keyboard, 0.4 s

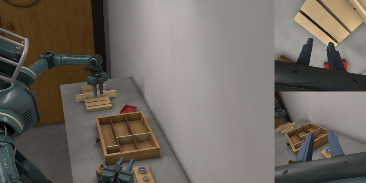R -48 888 1067, 32 0 95, 95 0 -32, 30. L -236 985 1801, 1 100 1, 74 -1 67, 30. Base. Camera 1096, 0 48 88, 100 1 0

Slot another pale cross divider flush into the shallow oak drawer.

L> a43 f4 w94 q31
